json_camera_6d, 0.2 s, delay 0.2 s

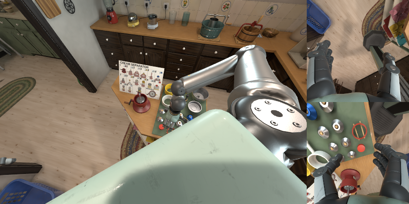R 119 132 703, -1 54 84, -50 73 -47, 80, tips 0 -49 145, 23 48 147, 0 48 147, -23 48 147. L -526 219 303, 0 54 84, 88 -40 26, 126, tips 0 76 145, 23 -74 147, 0 -74 147, -23 -74 147. Base. Head -29 57. Camera 843, 0 -54 -84
{"right": {"position": [0.119, 0.132, 0.703], "rotation": [0.867, 0.424, -0.262, -0.498, 0.729, -0.470], "gripper": 0.080, "thumb": [0.000, -0.049, 0.145], "index": [0.023, 0.048, 0.147], "middle": [0.000, 0.048, 0.147], "ring": [-0.023, 0.048, 0.147]}, "left": {"position": [-0.526, 0.219, 0.303], "rotation": [-0.480, -0.738, 0.474, 0.878, -0.405, 0.257], "gripper": 0.126, "thumb": [0.000, 0.076, 0.145], "index": [0.023, -0.074, 0.147], "middle": [0.000, -0.074, 0.147], "ring": [-0.023, -0.074, 0.147]}, "base": [0.000, 0.000, 0.000], "head": [-0.500, 1.001]}

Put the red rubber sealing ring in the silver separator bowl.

{"right": {"position": [0.146, 0.153, 0.685], "rotation": [0.890, 0.385, -0.244, -0.456, 0.745, -0.487], "gripper": 0.086, "thumb": [0.000, -0.053, 0.145], "index": [0.023, 0.051, 0.147], "middle": [0.000, 0.051, 0.147], "ring": [-0.023, 0.051, 0.147]}, "left": {"position": [-0.526, 0.219, 0.303], "rotation": [-0.479, -0.739, 0.473, 0.878, -0.404, 0.258], "gripper": 0.126, "thumb": [0.000, 0.076, 0.145], "index": [0.023, -0.074, 0.147], "middle": [0.000, -0.074, 0.147], "ring": [-0.023, -0.074, 0.147]}, "base": [0.000, 0.000, 0.000], "head": [-0.499, 1.001]}
